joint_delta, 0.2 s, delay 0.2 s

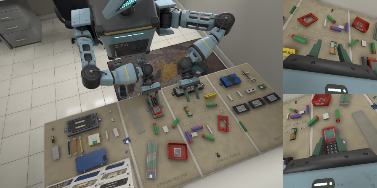R joints 110 2 -106 105 -155 89 105, 516 78 50, 81 10 -57, 12 -99 0, 35. L joints 131 61 -123 129 -157 66 98, 550 293 90, 81 9 -58, 10 -99 0, 50. Torso joints 408. Camera 926 -66 869, -52 8 -85, 20 98 -3

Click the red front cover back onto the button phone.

R515504519522519519492540 L500500500500499500500500
